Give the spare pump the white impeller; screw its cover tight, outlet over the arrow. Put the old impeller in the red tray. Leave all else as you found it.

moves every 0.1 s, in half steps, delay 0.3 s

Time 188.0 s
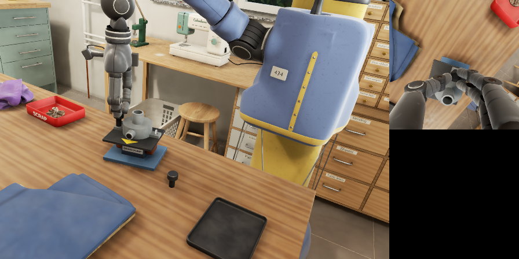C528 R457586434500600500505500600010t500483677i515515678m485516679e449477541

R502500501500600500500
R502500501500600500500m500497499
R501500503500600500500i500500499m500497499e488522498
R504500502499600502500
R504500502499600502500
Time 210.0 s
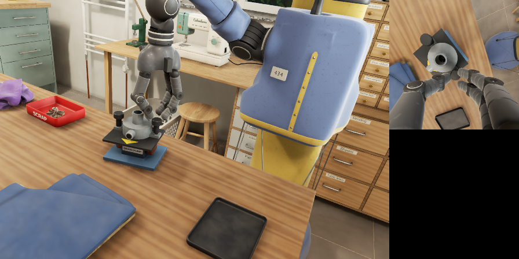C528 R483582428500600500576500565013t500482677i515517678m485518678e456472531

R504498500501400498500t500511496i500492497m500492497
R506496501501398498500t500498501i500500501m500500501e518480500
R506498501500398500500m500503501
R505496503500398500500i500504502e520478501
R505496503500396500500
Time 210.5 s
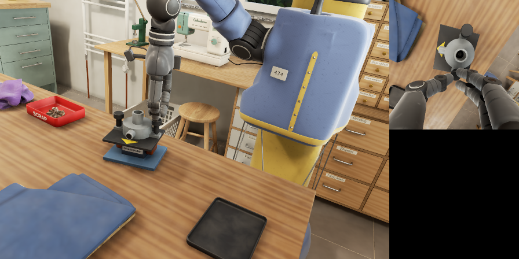C528 R484582428500600501487499599000t500491674i515511676m485511676e462465531

R505496503500396500500e519480503
R504498505501398498500
R503496504501398498500e521478502
R501498503500398500500
R504504502500422500500
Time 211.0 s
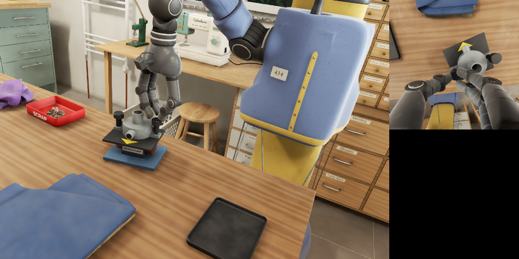C528 R485582428500600500412500547009t500484677i515515678m485515678e468459532

R504516502e488514493
R502518501500518500500e460542495
R501510498500566500500
R501502498500592500500
R502502496499602502500
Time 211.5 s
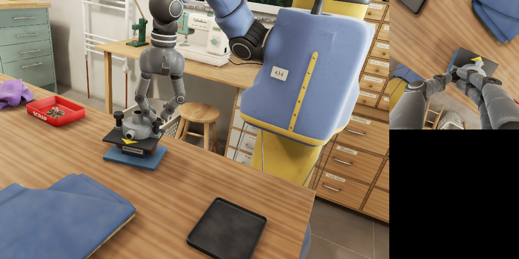C528 R485584428500600500401500486009t500484677i515515678m485515678e470456532

R502502496499604502500e476528494
R501502498499604502500m500500501
R500502500499604502500
R501502498500604500500i500501500m500498500e478528495
R500502500500604500500
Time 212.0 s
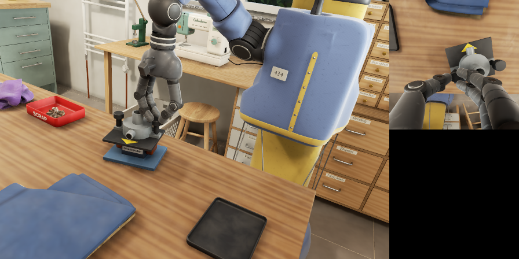C528 R484585428500600500424500565010t500483677i515515678m485516678e461466531

R500502500499602502500m500498500
R500502500499604502500e481526497
R500502500500604500500
R502502501500602500500
R502502501499604502500e481526497
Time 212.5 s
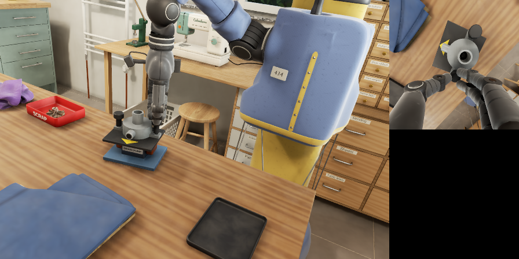C528 R484585428500600500507500600010t500483677i515515678m485516679e456472531

R502502501499604502500m500497500
R502502501499604502500i500500501m500497499e486522497
R502502501500604500500
R502502501500602500500m500497499
R501502503499600502500e486522497
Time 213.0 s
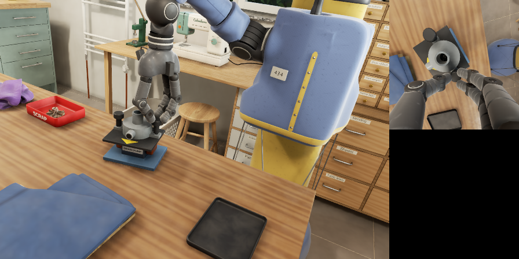C528 R483585428500600500584500554010t500483677i515515678m485516679e452477531

R504502502499598502500m500497499
R504502502499598502500t500501500e488520498
R502502501500600500500
R504502502500600500500e488520496
R504502502499598502500t500502499i500501500e496508500
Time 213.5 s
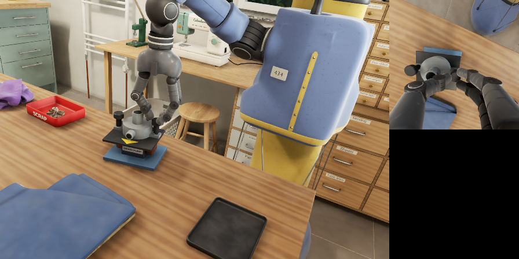C528 R483585429500600500594500467010t500483677i515515678m485515678e449482530

R504502502499598502500e500502500
R504502502500596500500
R504502500500594500500e503494499
R504502500499592502500i500502501e509484500
R506500501501592503500
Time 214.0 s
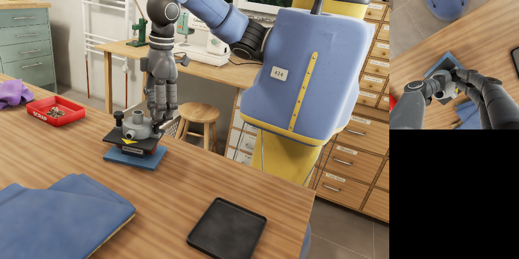C528 R484585429500600500543500410010t500483677i515515678m485515678e448484530

R504502500500596500500t500503499e493516496
R504502500500588500500
R504500500500560500500e484528496
R504496500500528500500
R504486502500500500500m500498499
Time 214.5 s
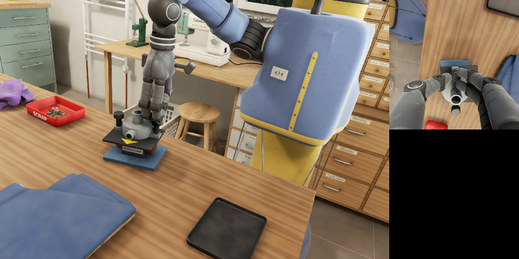C528 R484585429500600500454500411010t500483677i515515678m485515678e448483530

R504480502500470500500
R502484501500438500500t500501500i500499500
R502492501500414500500t500499500m500501500e505488503
R500496500500406500500t500499501e507486504
R500496500500404500500t500499501m500502501
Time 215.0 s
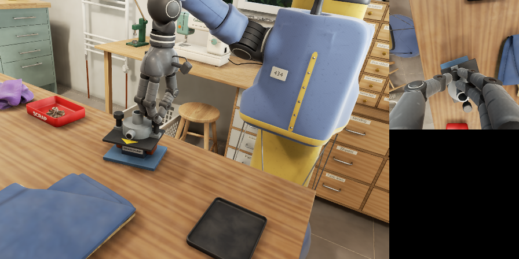C528 R484583429500600500451500413007t500485676i515516679m485514677e448484530

R499498502500404500500e507490504
R500498500500404500500
R500496500500402500500e509486500
R501496498500402500500
R501496498500402500500e509486500
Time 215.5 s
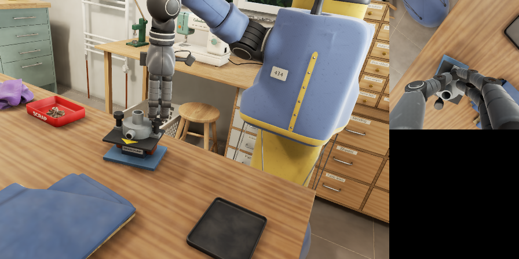C528 R484583429500600500534500406009t500484677i515515679m485515678e450480531

R500498500502402501500
R501496498500400500500e513484498
R504498497500398500500
R504498497500398500500e514484498
R503498499500400500500
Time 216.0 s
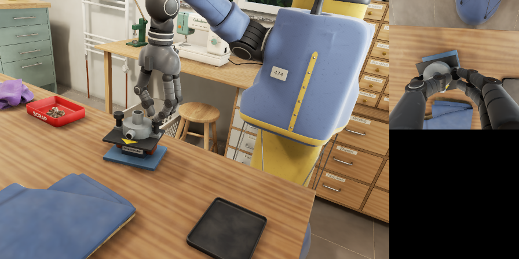C528 R483582429500600500595500468009t500484677i515515679m485515678e453475532

R503496499500400500500e514482498
R503498499501400498500
R505496498500398500500e517480498
R505498498500398500500
R505496498500400500500
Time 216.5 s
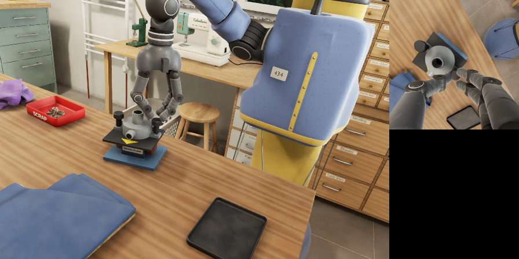C528 R483583428500600500582500557009t500484677i515515679m485515678e457470531

R504498500500400500500e517480498
R506496501500400500500
R505496503500400500500
R505498503500400500500e520482501
R504498502500398500500
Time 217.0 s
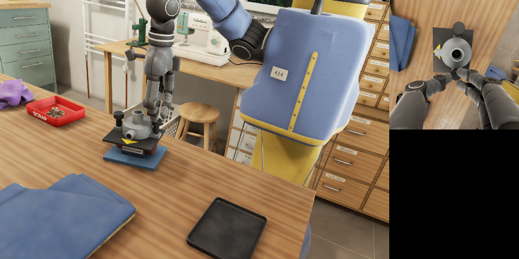C528 R484583427500600500504500600009t500484677i515515679m485515678e463464531

R506496501501398498500
R505496503501400498500e521478500
R503498504500400500500
R503496504500398500500
R503496504500400500500e523480499
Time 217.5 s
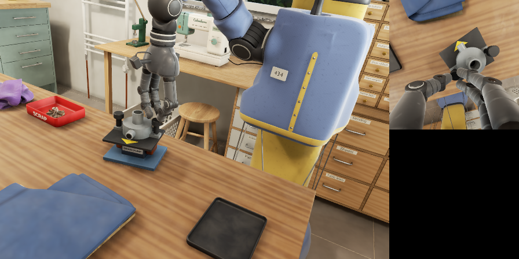C528 R485583428500600500422500563009t500484677i515515679m485515678e469458532

R503496504500422500500
R504498502500460500500
hold
R502498501
hold
